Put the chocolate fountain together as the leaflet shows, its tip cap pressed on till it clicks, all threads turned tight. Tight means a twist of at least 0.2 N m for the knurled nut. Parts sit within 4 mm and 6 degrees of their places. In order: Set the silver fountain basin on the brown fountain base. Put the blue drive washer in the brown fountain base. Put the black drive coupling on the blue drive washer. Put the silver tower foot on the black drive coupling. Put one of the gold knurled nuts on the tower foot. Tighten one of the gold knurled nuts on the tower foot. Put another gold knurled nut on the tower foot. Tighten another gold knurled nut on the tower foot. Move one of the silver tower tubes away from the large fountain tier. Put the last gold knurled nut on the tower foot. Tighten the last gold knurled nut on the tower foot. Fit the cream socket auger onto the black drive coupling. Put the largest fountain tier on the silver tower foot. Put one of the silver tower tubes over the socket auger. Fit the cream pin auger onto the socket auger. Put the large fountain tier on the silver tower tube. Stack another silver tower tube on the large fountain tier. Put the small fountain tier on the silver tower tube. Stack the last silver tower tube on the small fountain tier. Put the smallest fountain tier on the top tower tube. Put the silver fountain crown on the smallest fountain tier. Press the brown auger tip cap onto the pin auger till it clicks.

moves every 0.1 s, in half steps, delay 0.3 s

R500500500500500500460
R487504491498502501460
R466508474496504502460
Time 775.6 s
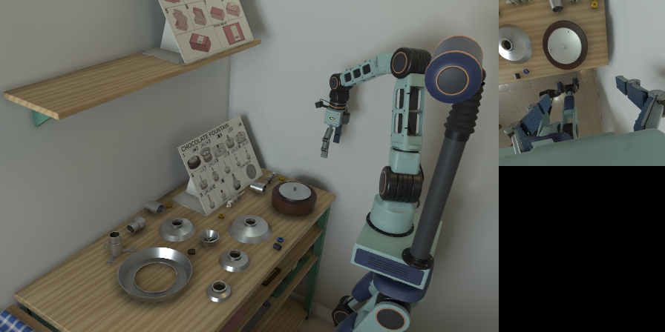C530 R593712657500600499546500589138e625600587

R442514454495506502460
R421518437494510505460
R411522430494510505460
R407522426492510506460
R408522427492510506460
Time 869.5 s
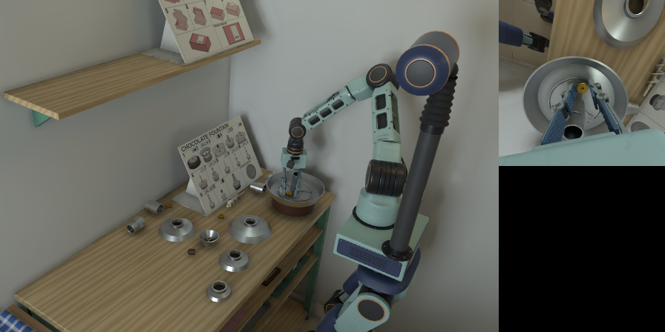C530 R557756648500600500400500500028e622630632

hold
R502500499500514500500
R502500499500558500500
R502500499500600500500e473474483
R502500499500618500500
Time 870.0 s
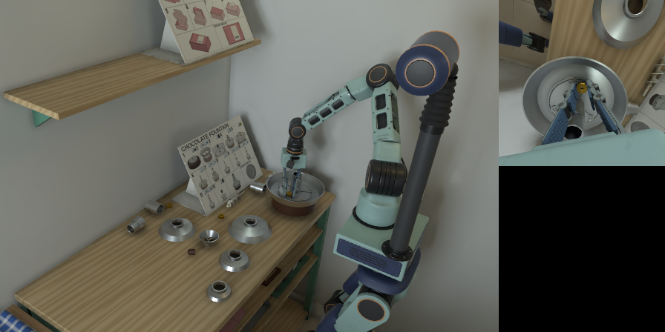C530 R557756648500600500400500501023e622630632

R503500501500618500500
R503500501500620500500e465474473
R503500501500620500500
R502500499500620500500
R502500499500620500500e464480476
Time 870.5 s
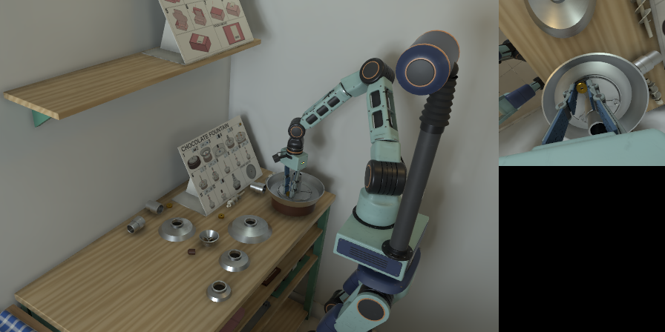C530 R557756648500600500452500588023e613622626

R502500499500620500500
R502500499500618500500
R502500499500618500500
R502500499498620501500
R502500499498620501500
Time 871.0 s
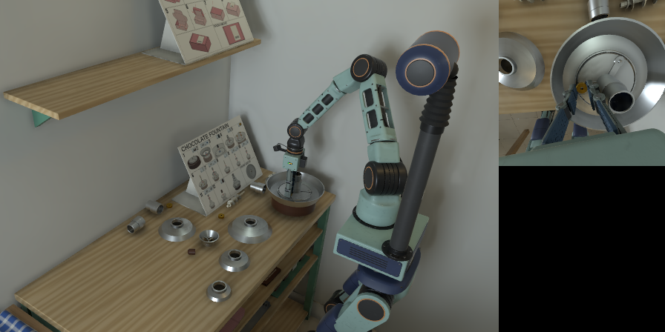C530 R557757648500600501558500582023e603617620

R502500499498612501500e473492480
R502498499500588500500
R502498499501568502500
R502498499501558502500
R502498499500556500500
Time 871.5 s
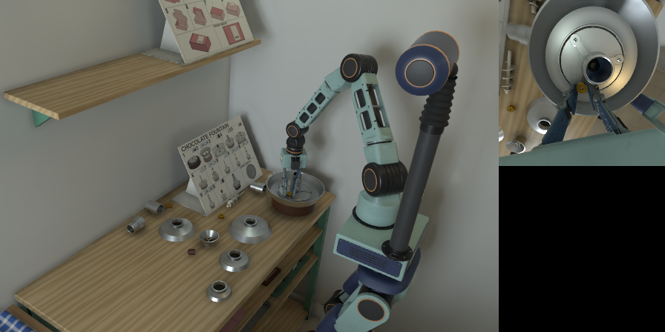C530 R557757648500600500600500495023e594615614

R500498500500558500500
R500498500501552502500
R500498500501538502500
R500498500500526500500
R500500500500494500500
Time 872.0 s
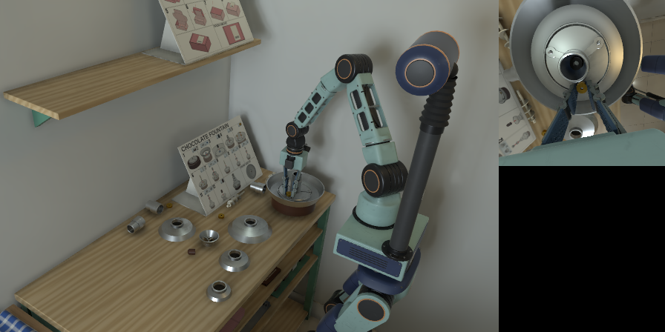C530 R557757648500600500584500446023e589614611

hold
hold
hold
hold
R500500500500510500500
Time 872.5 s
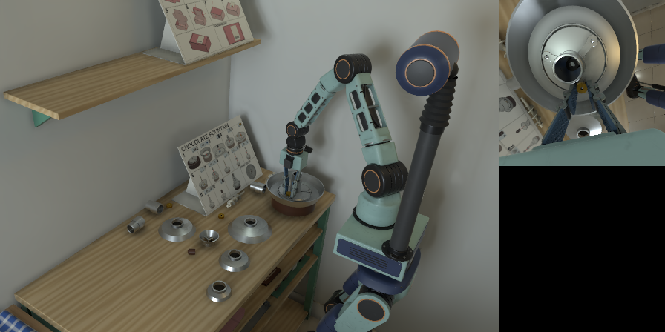C530 R557757648500600500582500443023e589614610

R500500500500520500500
R500500500500516500500
hold
hold
R500500500500504500511
hold
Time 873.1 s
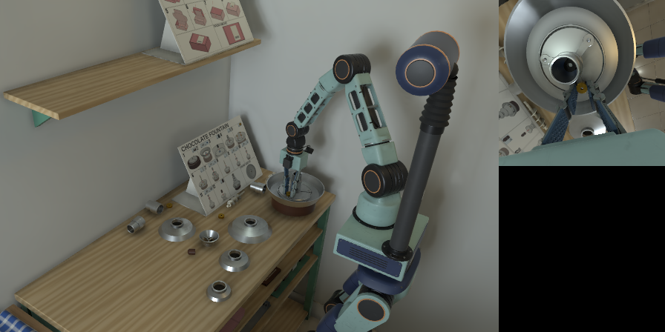C530 R557757648500600500577500436023e588614610

R500500500500502500500
hold
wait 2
R493476492
R481454485500498500500
R450450479500492500500
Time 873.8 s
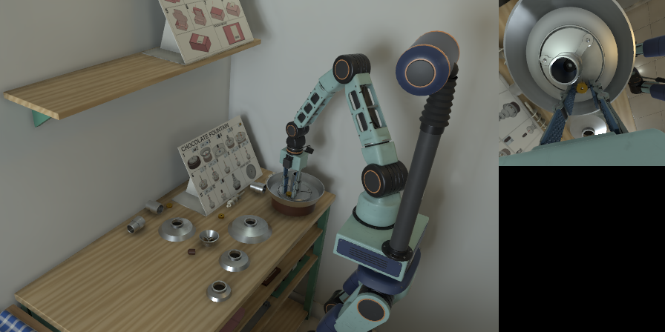C530 R557757648500600500576500435034e588614610

R420460478500486500500
R400482475500484500500
R392502472500482500500
R393522474498482501500
R394532476498482501500e441544516
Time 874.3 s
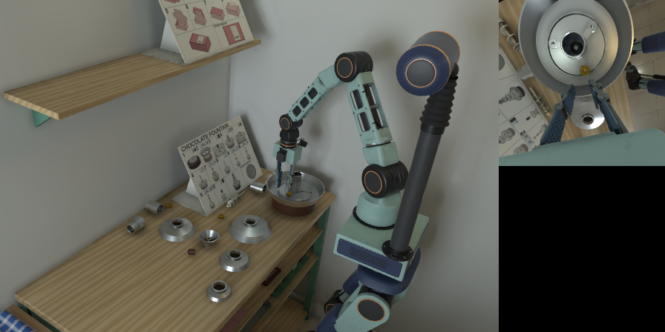C530 R544746644500600501581500441034e584611603

R397538474500482500500e440550515
R396542472501482502500
R397544474501482502500
R398544476501484502500
R408544477501486502500
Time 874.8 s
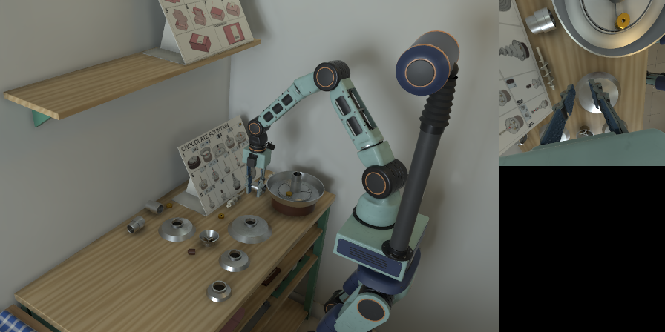C530 R515754637501600500590499456034e567624606

R426546481501488502500
R453546489499490503500
R480542497
R496526500
hold
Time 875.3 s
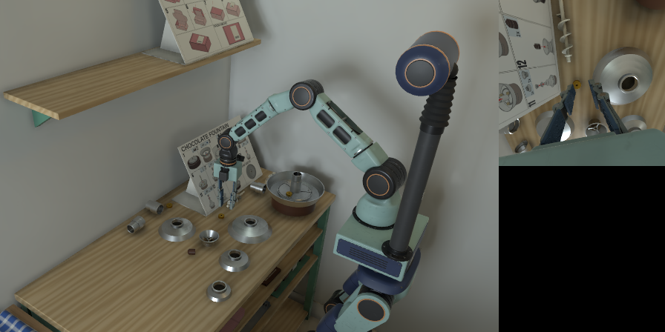C530 R492765631501600500594499467034e553638605

hold
hold
hold
hold
R499510503501500502508
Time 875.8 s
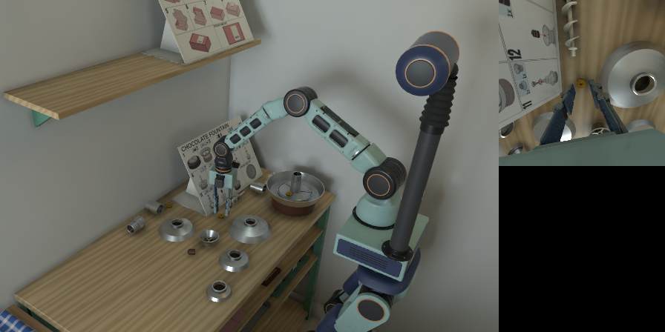C530 R490771631500600500595500469034e551642606

R499520503
R499526503
R498522501
R500512500
hold
hold
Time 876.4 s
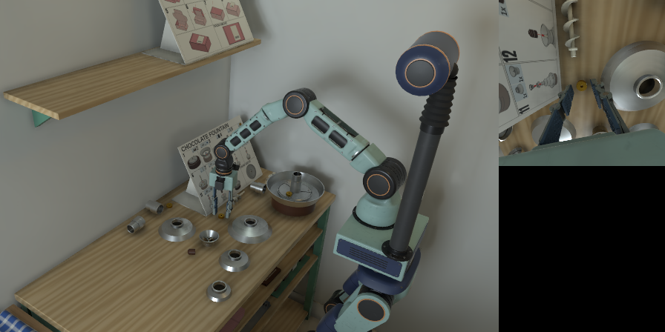C530 R489774631499600500595500469042e550644607

R500500500500500500469
hold
hold
hold
hold
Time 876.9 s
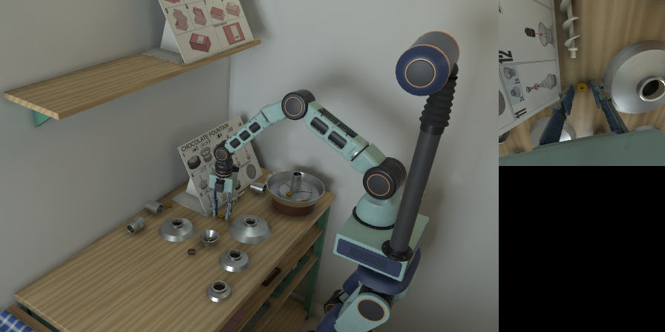C530 R489776631499600500595501469029e549645607

hold
hold
hold
R500472500
R500438500
R500406500
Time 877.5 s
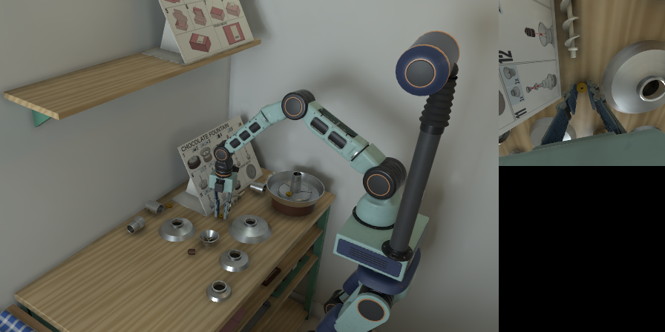C530 R489776631499600500595501469024e549645607

R502390499e534440488
R502380499e538440486
R503374501499498498500e539442483
R514378504499492498500e542446484
R531392511499482498500e549448489
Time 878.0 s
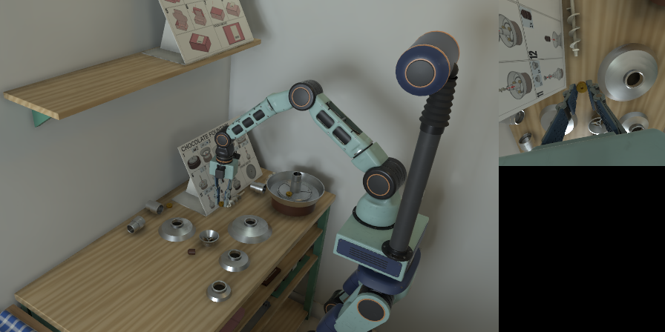C530 R489754631499600500595501469024e557631603

R567428523499462498500e564448501
R597468532499442498500e576454513
R614494538499434498500
R614500538499434498500
R614500538499432498500
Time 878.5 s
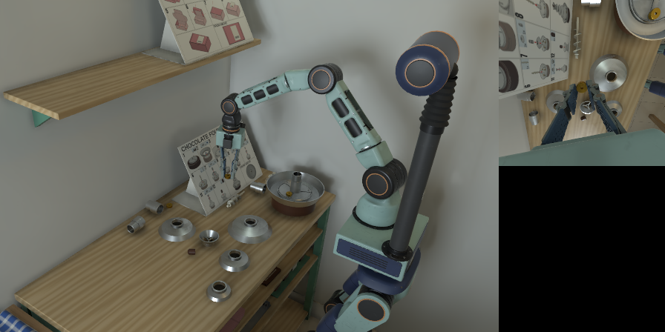C530 R497729634499600500599501484024e569618601

R613500536501432497500
R613502536501432497500
R611500537499432498500
R613500536499432498500
R614500538499432498500
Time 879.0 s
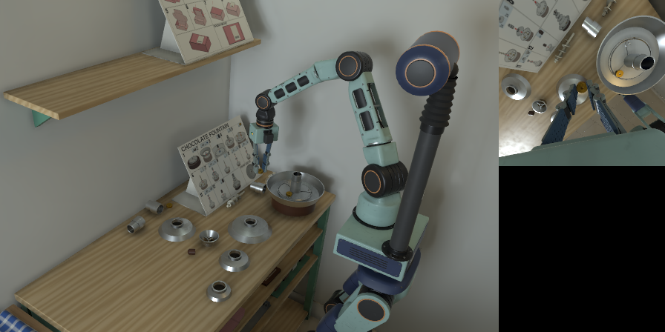C530 R531728644499600500586500552024e594608603

R611500537499434498500e565492503
R611502537501434497500e565494503
R607518533501436497500
R596540530500442500500
R561572519500464500500
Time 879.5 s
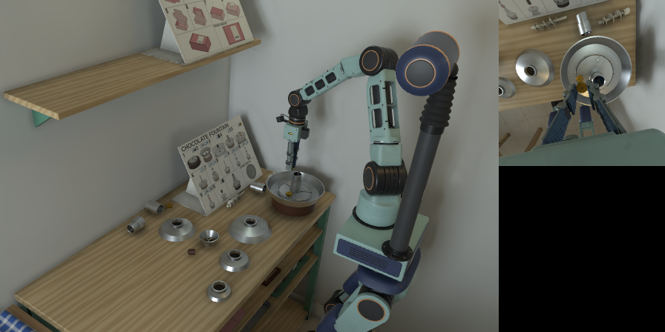C530 R562728654500600499538501592024e612605604

R521590509501486497500
R501582502
R497560499502500499500
R499532498
R500510500
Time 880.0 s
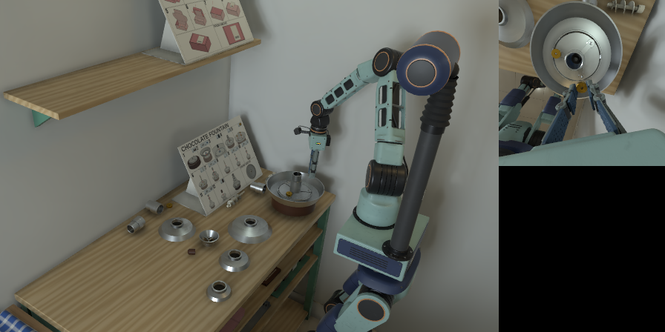C530 R579742660500600499504501600024e618610612

hold
hold
R499500498
R496504497
R497506499
R498508501
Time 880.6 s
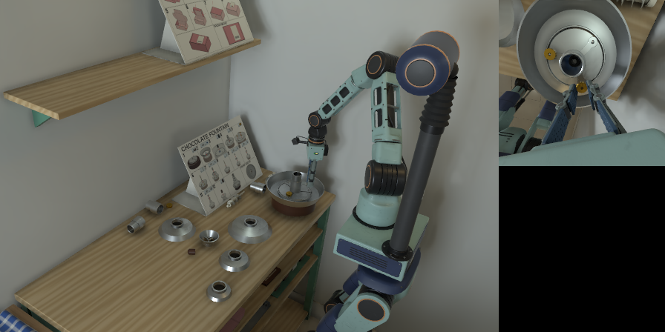C530 R579750660500600500504500600024e616613617

R498510501
R500510500
R500510500
R500510500
R500510500
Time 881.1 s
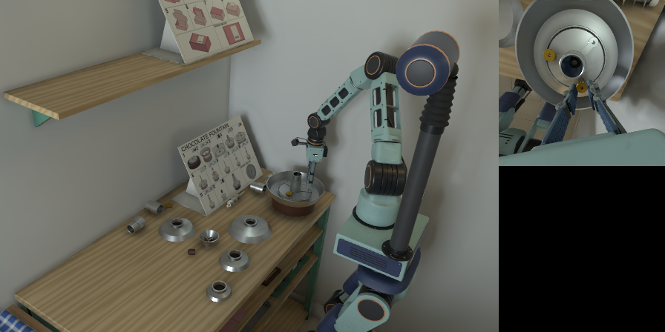C530 R578752660500600499504501600024e615614618

R500510500
R502508499
R500508500
R500500500
hold
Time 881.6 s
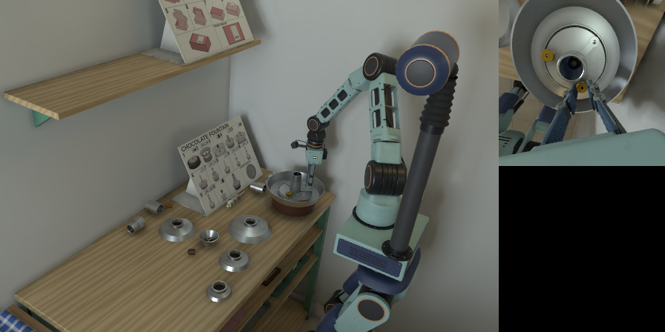C530 R578755660500600499504501600024e614616620

hold
hold
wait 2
R499500498500550500500
R500500500500600500500
R500500500500616500500
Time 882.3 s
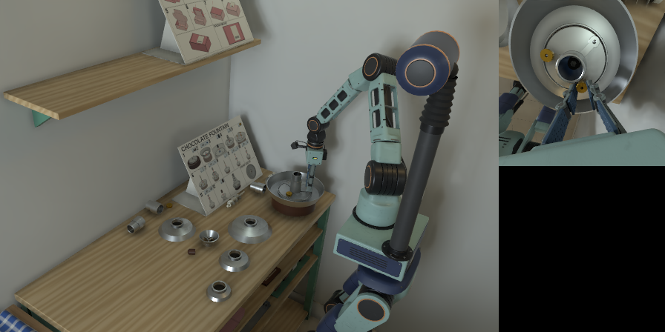C530 R578755660500600499504501600024e614616620

R500500500500616500500
R500500500500618500500
R500500500500618500500
R499500498500620500500
R499500498500618500500e466498487
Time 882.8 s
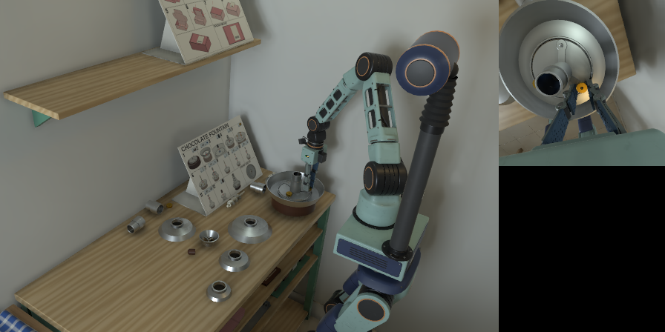C530 R578755660500600499582500557024e604614616

R499500498500618500500
R499500498500618500500
R499500498500616500500
R499500498500618500500
R499500498500616500500
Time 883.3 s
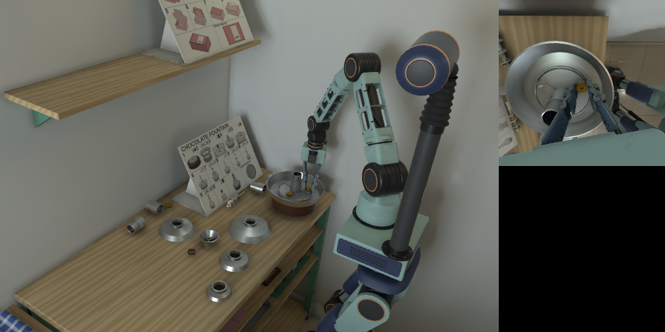C530 R578755660500600500592500460024e596613613

R499500498500618500500e467504486
R499500498500616500500
R499500498500614500500
R499500498500592500500
R499500498500566500500
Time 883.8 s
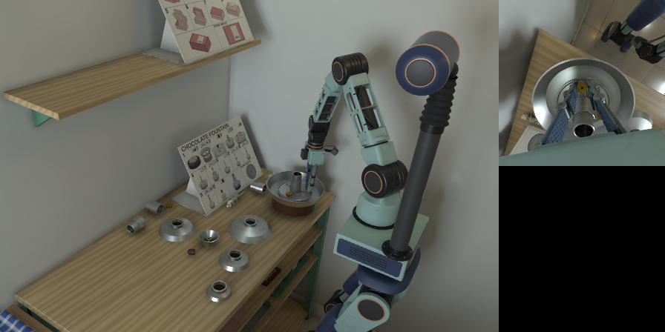C530 R578756659500600499494499400024e584614608

R499500498500534500500
hold
hold
R499500498500498500510
R499500498500500500509
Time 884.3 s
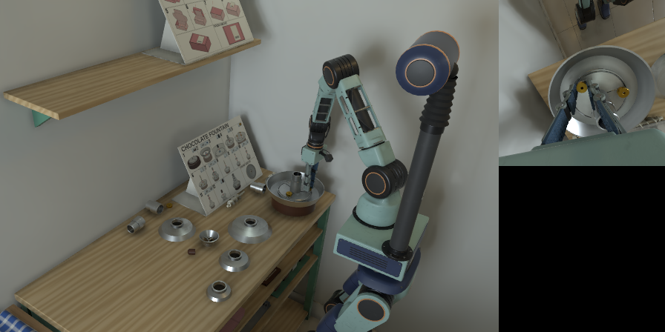C530 R578756659500600500436500423024e579616606

hold
hold
R501498502500490500500
R501490502500450500500
R501484502500408500500
